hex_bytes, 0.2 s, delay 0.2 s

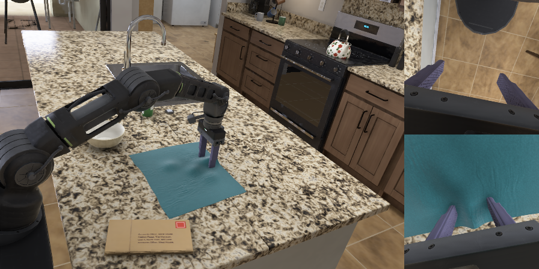R 104 683 1033, 0 100 0, -51 0 86, 62. L -621 482 841, 0 100 0, -89 0 -46, 110. Camera 697, 6 49 87, 99 -13 0

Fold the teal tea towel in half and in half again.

8007FF8008008008004EA8007FF800800800800000
